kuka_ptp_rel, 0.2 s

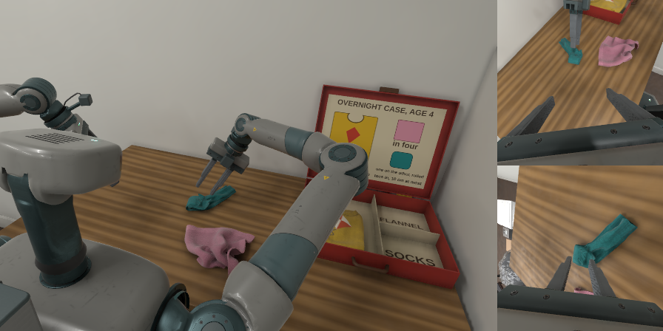R joints 113 25 -106 88 -47 65 40, 613 6 82, -12 49 -87, 20 -84 -50, 42. L joints 146 66 -110 131 120 -69 13, 446 224 190, 32 -42 -85, -79 -62 1, 128. Torso joints 456. Base. Camera -207 -337 651, 85 21 -48, 27 -96 6

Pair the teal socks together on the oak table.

R: PTP_REL {A1 2.94, A2 -4.04, A3 -1.88, A4 -0.94, A5 -1.83, A6 2.72, A7 3.33}
R: GRIP(43.2)
L: GRIP(127.5)
